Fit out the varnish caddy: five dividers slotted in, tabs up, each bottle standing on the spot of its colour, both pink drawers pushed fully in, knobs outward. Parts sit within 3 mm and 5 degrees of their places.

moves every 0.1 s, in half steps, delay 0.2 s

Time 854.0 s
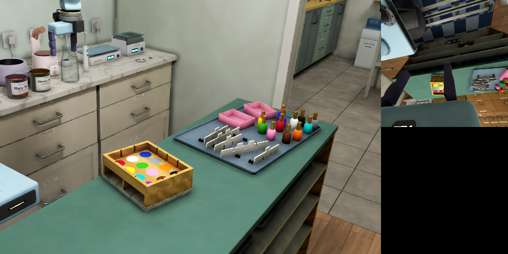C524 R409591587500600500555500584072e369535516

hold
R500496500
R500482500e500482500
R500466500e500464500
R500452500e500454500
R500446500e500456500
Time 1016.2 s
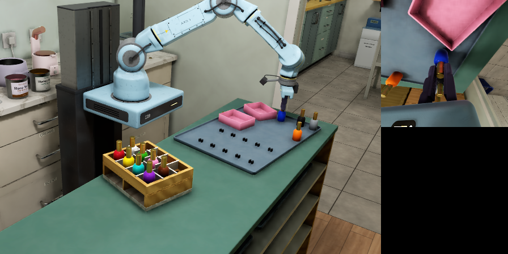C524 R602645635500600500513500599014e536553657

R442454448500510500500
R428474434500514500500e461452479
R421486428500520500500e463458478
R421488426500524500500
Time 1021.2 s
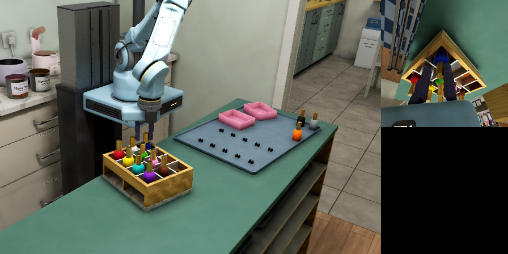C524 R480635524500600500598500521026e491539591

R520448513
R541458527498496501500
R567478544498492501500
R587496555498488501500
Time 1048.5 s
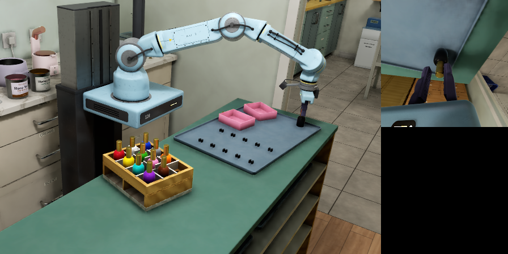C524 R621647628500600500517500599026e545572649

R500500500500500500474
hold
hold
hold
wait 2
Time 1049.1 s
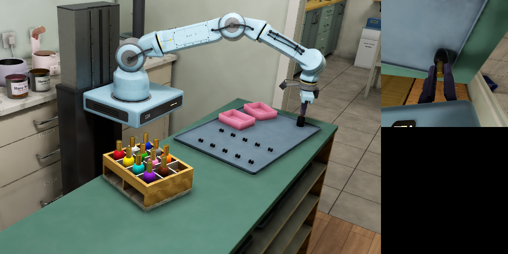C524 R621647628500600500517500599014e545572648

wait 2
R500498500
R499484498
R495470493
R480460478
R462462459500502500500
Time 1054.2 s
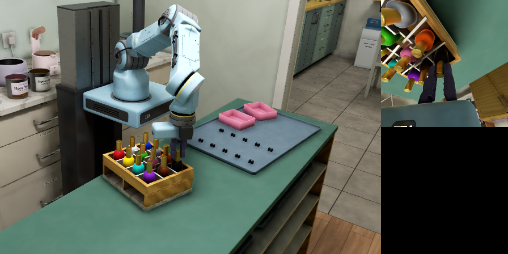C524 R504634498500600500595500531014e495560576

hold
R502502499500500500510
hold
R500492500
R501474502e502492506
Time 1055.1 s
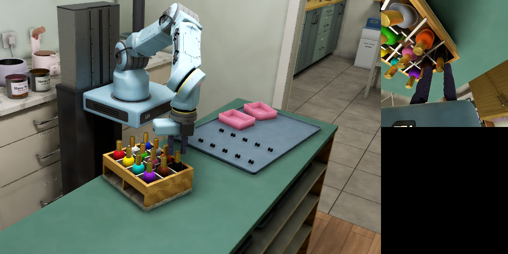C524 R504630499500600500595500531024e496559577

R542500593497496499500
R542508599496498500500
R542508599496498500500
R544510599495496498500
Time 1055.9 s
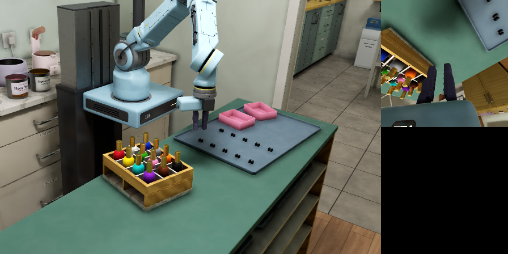C524 R520627534503600494594499535016e505537606

R544510599497496497500
R544510599496496500500
R546510602495496498500
R545510600495496498500
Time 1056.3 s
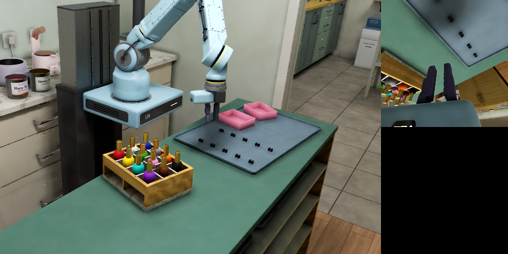C524 R530630556504600491593499537016e508530623

R544510597495496498500
R547510600495496498500
R544510599495496498500
R545510600
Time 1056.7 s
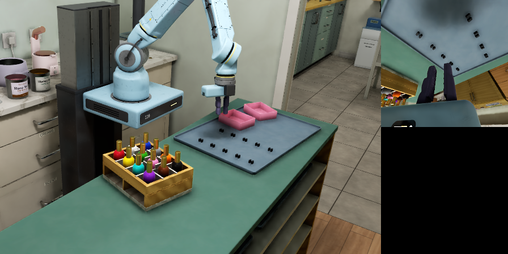C524 R539632578506599487592500540016e509527638

R545510600497496497500e509504576
R545510600495496498500e511506580
R546510602495496498500e508510579
R544510597495496498500
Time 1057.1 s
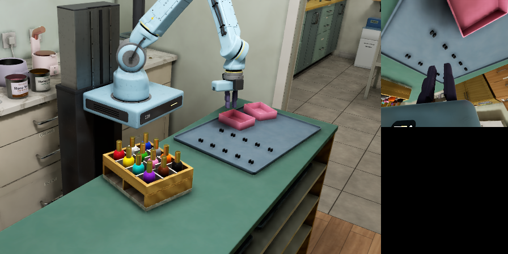C524 R549634599508598484591500542016e511526654

R545512600497496497500
R545510600497496497500
R545510600495496498500
R545510600
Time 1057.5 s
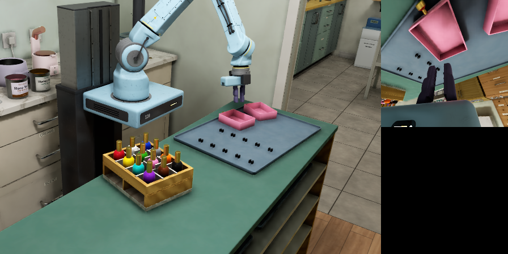C524 R559636621510598480589500545016e512529671

R539516592497496499500
R533522571
R521528547
R509530522
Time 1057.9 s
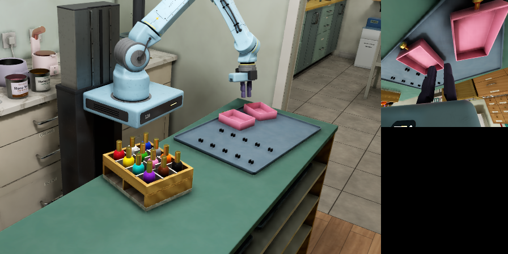C524 R568639642511597478588500547016e513535687

R502522506
R500510500
hold
hold
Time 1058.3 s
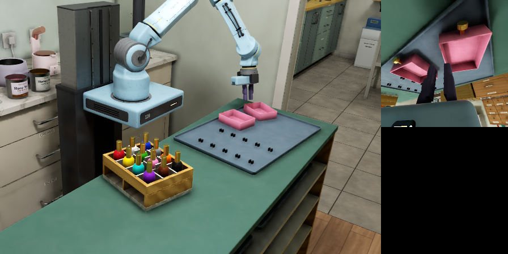C524 R571644648512597478588500547016e515539692

hold
R501512502
R503524501
R502534499
R499534498
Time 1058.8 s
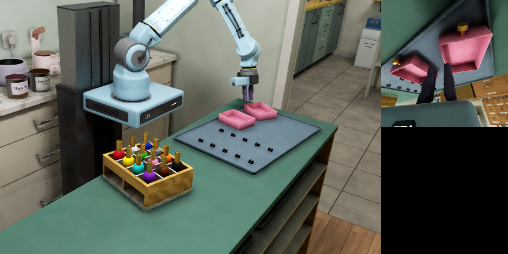C524 R571646649512597478588500548016e517540691

R497530499
R497524499
R498514501
hold
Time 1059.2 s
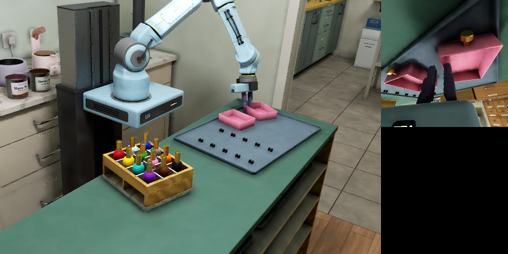C524 R571653648512597478588500548016e520543690

hold
hold
R500500500500502500484
Re499504507
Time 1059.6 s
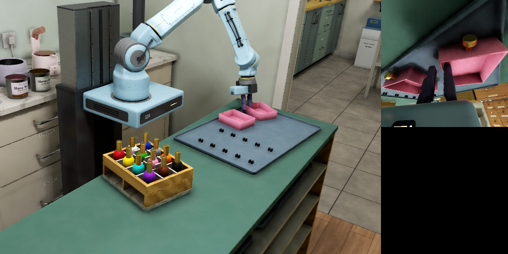C524 R571654648512597478588500548016e520544690

hold
hold
hold
hold
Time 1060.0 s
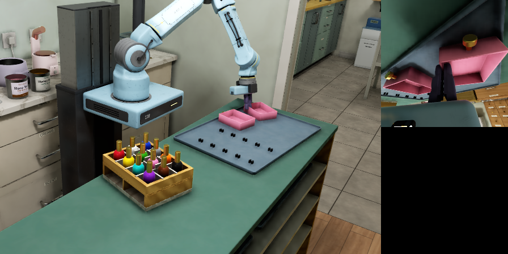C524 R571654648512597477588500547002e520544691

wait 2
R500496500
R499484498
R498468494
R489448479500496500500
R478438457500494500500
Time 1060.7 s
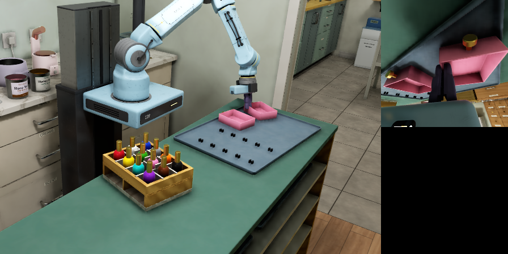C524 R571653648512597477588500547002e520544691

R466450432502488499500
R457470414502480499500
R454482407501474502500
R451482406501468502500
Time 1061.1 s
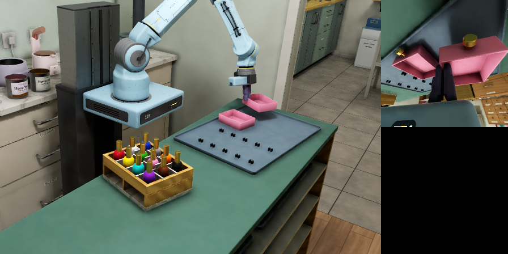C524 R566642640513597479586500552002e514534683

R452482409501466502500
R452484409501466502500e471470402
R453484411501466502500e470478409
R455484410503464501500e464480407
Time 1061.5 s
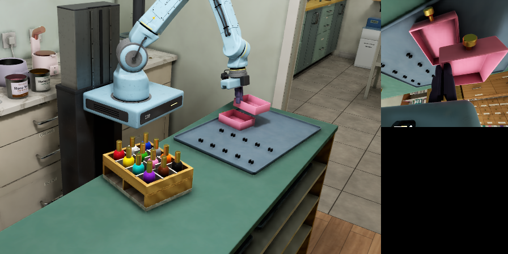C524 R556638619516597483572500570002e508525660

R453484411503464501500e459486411
R454484413501466502500e461490419
R453484411499466503500
R452484407501464502500
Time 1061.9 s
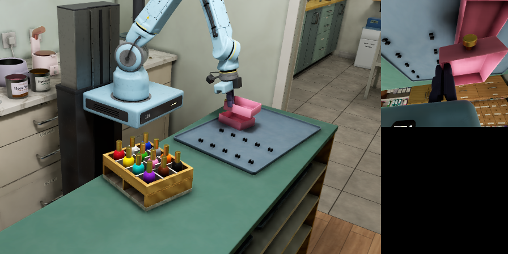C524 R546635600519598489551500586002e501520640

R452484407502462504500
R451482406501462502500
R451484410501464502500
R449484406499464503500
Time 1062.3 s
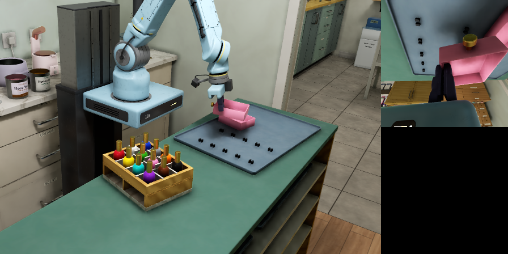C524 R536631581519598495526500597002e492520625

R448484404499464503500
R451484406499464503500
R449484406499462503500
R449484406499462503500
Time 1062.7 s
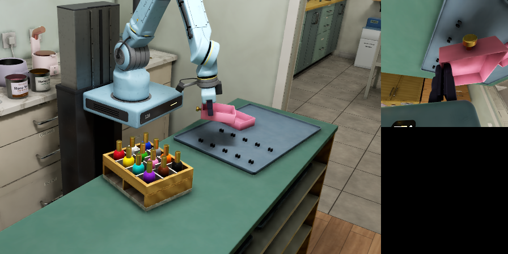C524 R524627558518598500496500600002e484523609

R452484407501464502500e482530445
R452484407499464503500
R452484407499462503500
R449484406499462503500
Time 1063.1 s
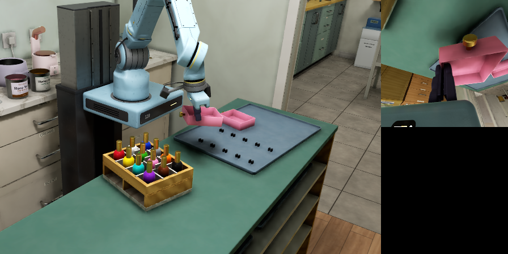C524 R514624540516599504471500596002e480527599

R449484406499464503500
R452484407499466503500
R452484407498468501500
R451486406498472501500
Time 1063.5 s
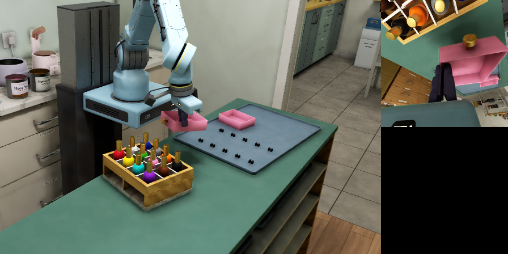C524 R503621520512599508446500584002e474535586

R453486411498480501500
R460486423498488501500
R470488441
R481494463
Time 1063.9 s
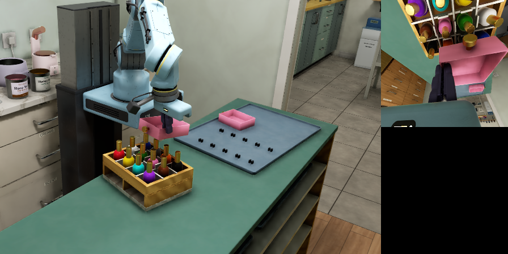C524 R493618500510599509430500571002e469549573

R491496482
R498498494
hold
hold
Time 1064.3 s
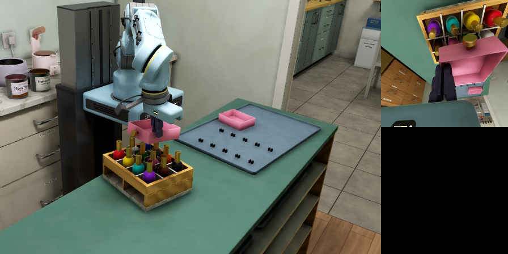C524 R488616491509599508428501570002e467558567

R500500500501498502500
B500495500
B500483500
B500468500
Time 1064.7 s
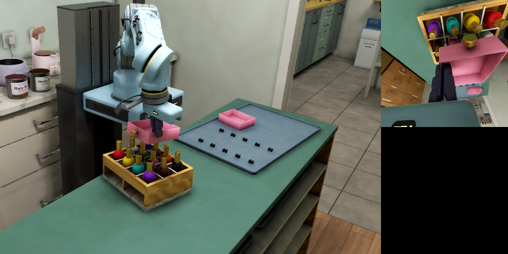C524 R488616491508599509428500569002e467558566

B500455500
R499500498502500499500 B500446500
B500443500
B500446500
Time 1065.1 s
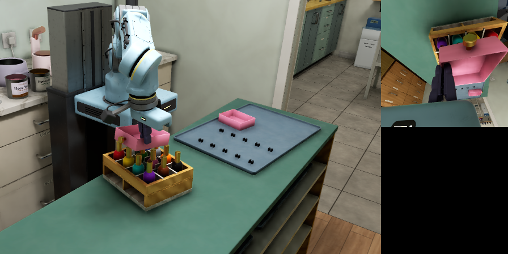C524 R480616479508599509428500569002e461559556

B500453500
B500463500
B500477500
hold
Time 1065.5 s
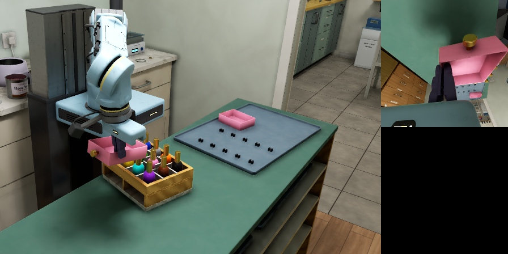C524 R468616459509599509428500569002e448559536

R502498504
hold
hold
hold
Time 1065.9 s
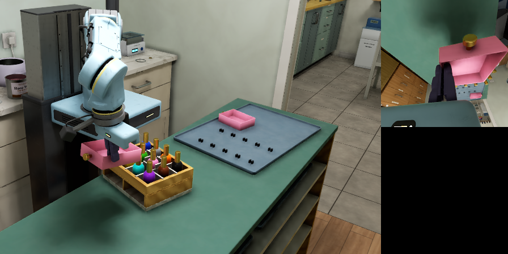C524 R466616457508599509428500569002e445559531

hold
R500512500
R500530500
R500558500
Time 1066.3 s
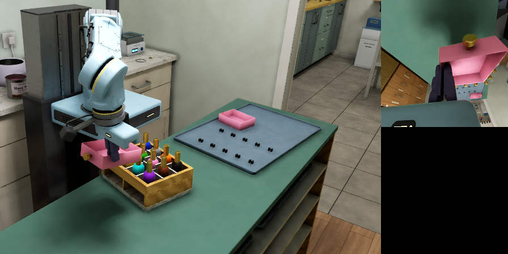C524 R466616457508599509428500569002e445559532

R499578498
R497590499
R498592501
R501584502
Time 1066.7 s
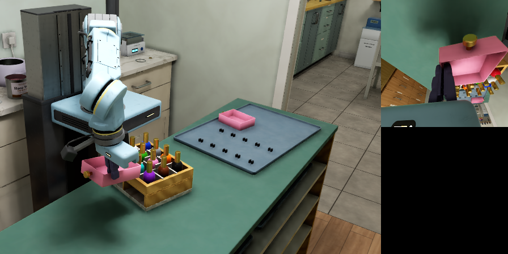C524 R466632456508599509428500569002e445563529

R502568499
R500548500
R498528501
R500512500
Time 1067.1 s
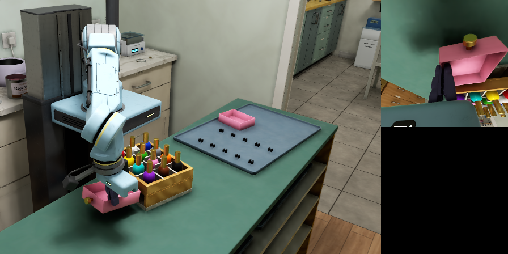C524 R466647456508599509428500569002e445569527

hold
hold
hold
hold
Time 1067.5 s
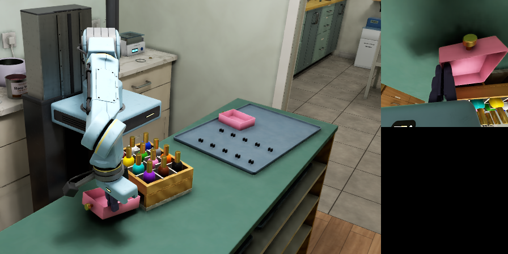C524 R466649456508599509428500569002e445570526

hold
R505500507500502500500
R510500513
R509500511
R505500507
R503498501
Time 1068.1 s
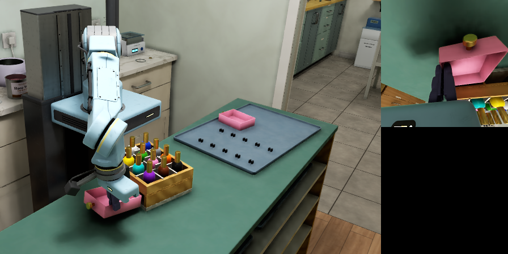C524 R467649458509599509428500570002e446568527

R504496500
R504496500
R504498500
R506500504501500497500
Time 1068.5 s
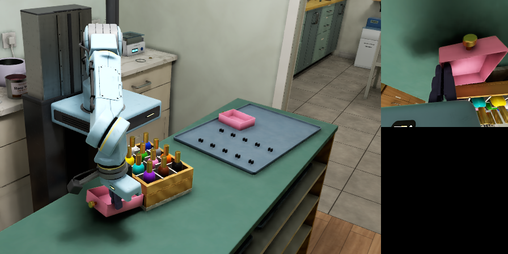C524 R468649458508599509428500570002e446567528

R507502508503502497500
R506504510505502496500
R506506510507502495500
R505504507505502496500
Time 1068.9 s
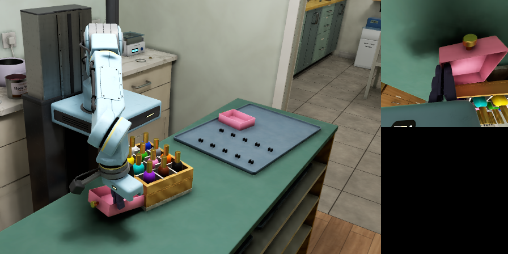C524 R469649459509599509429500570002e446567528

hold
R501500502
hold
hold
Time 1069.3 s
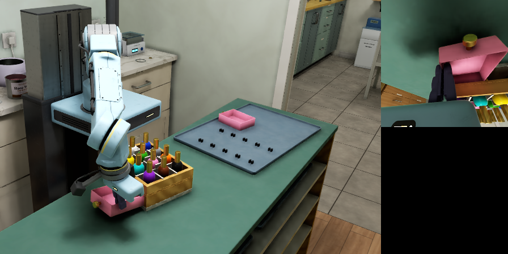C524 R470650460512599512429500571002e446568527

hold
R501500502
hold
R501500502
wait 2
R503502507505502496500
R509506516508504493500
R518508523508506493500
R525506529506504493500
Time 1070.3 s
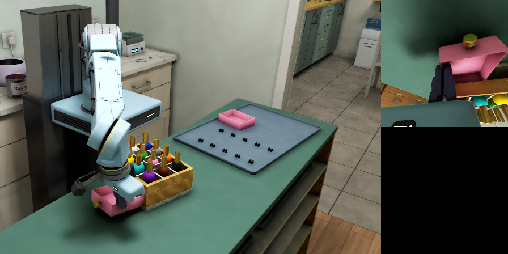C524 R470650461513598513430500571002e446568527

R530506531506504493500
R530504531505502496500
R525504524506500498500
R518502517504500498500
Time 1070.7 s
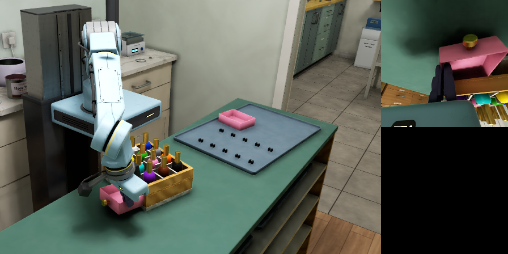C524 R474652466518597516432500574002e445566528

R508502510
R506502509
hold
hold
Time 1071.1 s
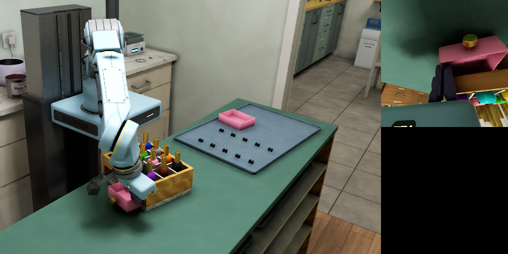C524 R478652470520596518433500574002e447564529

R501500502
hold
R501500502500500500510
R500500500500500500508
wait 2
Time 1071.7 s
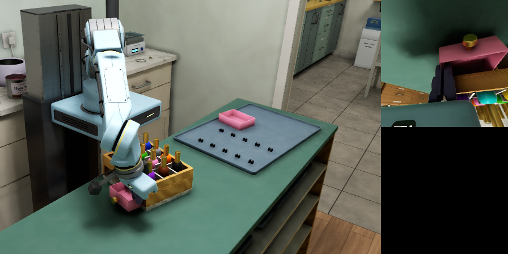C524 R479652470520596519433500574009e447564529

R498498501
R498486501
R496472502
R481470497498500501500
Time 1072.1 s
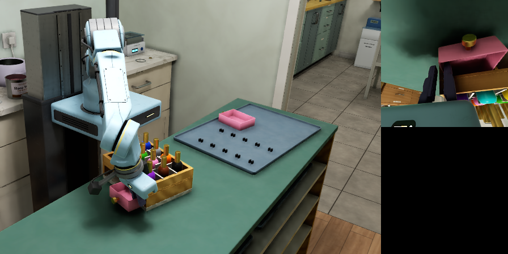C524 R479651470520596519433500574014e447563529

R464480491495500504500
R439490484492500507500
R423498481489500511500
R430514483489500511500
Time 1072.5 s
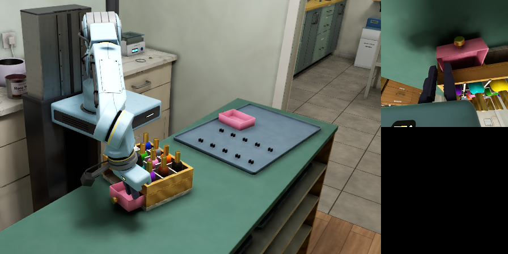C524 R473647469518597516433500574014e445560531

R459528489493498509500
R484538498e509514494
R502536506
R520524518
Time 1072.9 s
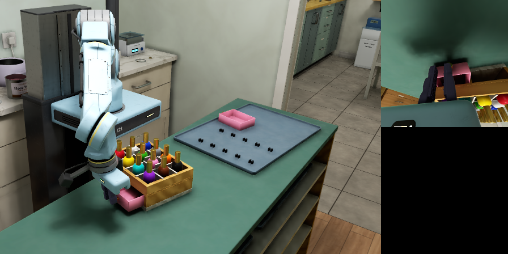C524 R461651466511599510432500573014e441559531

R530508527
R537500533
R538500534
R534500530
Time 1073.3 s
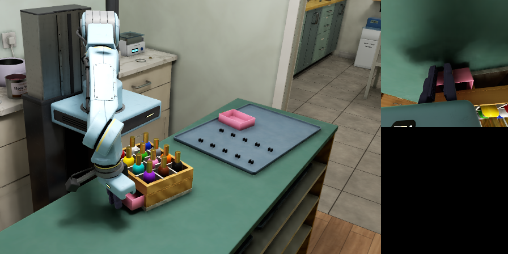C524 R465655470511599510432500573014e444560531

R524498523
R514500514500500500500
hold
hold
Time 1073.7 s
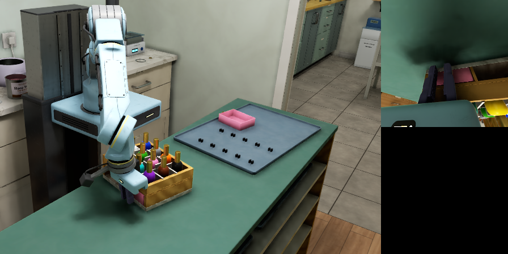C524 R471655476510599510432500573014e447556534

R496496495500500500503
R490488491500500500503
R490462491
R493434494
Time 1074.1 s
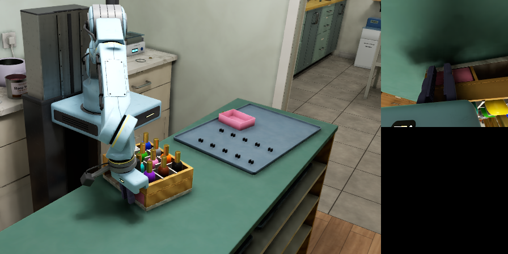C524 R471654475510599510432500573017e448556534

R497408499
R499398503
R505396513502502499500
R515412531502506499500
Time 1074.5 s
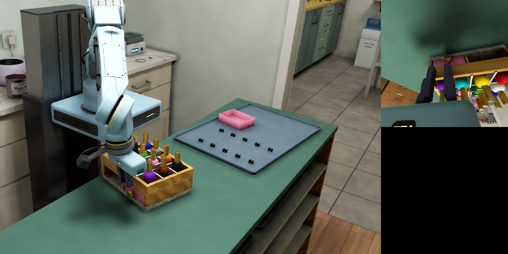C524 R470639474510599509432500573017e446550537

R530444557502510499500
R543472580502516499500
R551496594502522499500
R550506596501528497500e528452564
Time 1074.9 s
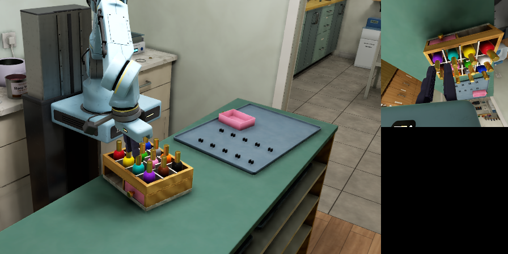C524 R474623483512599510436500577017e446538547

R550510596501532497500e528458564
R552510596501532497500
R552510597501532497500
R551508600501532497500
